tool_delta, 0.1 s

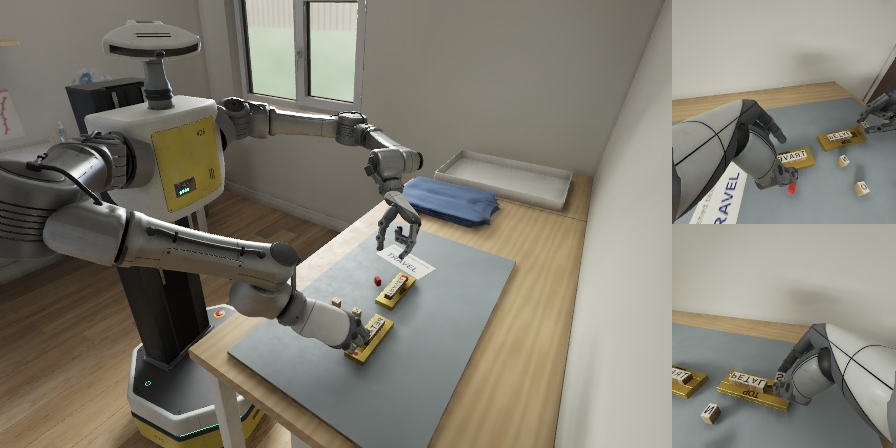R 54 553 520, 45 81 39, 80 -16 -58, 5, tips 16 34 134, 17 64 136, 7 49 68, -11 46 60. L 149 500 752, -34 82 -45, -83 -5 55, 26, tips 14 -21 134, 16 -81 135, 7 -47 80, -11 -43 71. Base. Camera 622, 1 50 87, 100 -2 0

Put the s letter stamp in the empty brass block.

R507498520499501501495t501512496i502489496m500500500r500499501 L500500500500500500501t500500500i500500500m500500500r500500499 B500500500
